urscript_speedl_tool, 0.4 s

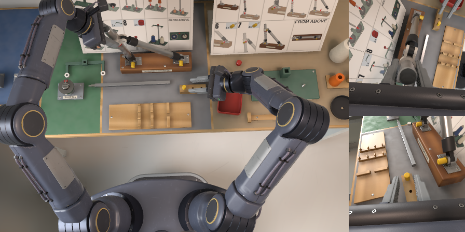R 58 1101 378, -83 55 12, 14 0 99, 28. L -199 943 480, 48 87 7, 21 -3 -98, 31. Base. Camera 1989, -1 97 24, 100 1 0

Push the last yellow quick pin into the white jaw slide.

speedl(in_tool([-0.011, 0.000, 0.073, 0.00, 0.00, 0.00]), a=5) # right
rq_move(189) # right
speedl(in_tool([0.000, 0.000, 0.000, 0.00, 0.00, 0.00]), a=5) # left
rq_move(255) # left
set_base([0.000, 0.000, 0.000])
